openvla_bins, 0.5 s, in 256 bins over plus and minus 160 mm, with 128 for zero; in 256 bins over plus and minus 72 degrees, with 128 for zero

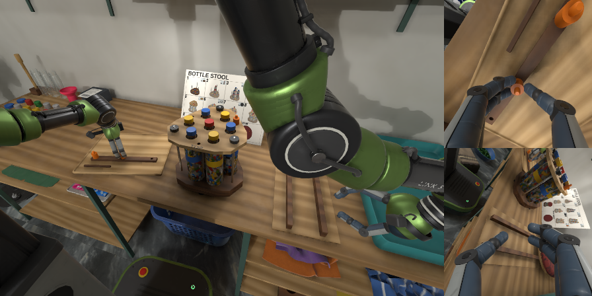R 300 141 497, -62 4 78, -3 -100 3, 32, tips 0 -25 145, 12 24 147, -12 24 147. L -422 20 845, 4 81 58, -43 -51 75, 15, tips 0 18 145, 12 -12 147, -12 -17 147. Base. Camera 604, 0 -77 -64

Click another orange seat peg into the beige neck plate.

128 128 128 128 128 128 64 128 128 128 128 128 128 128 128 128 128 110 113 128 128 128 0 128 111 120 128 139 122 128 143 122 128 128 128
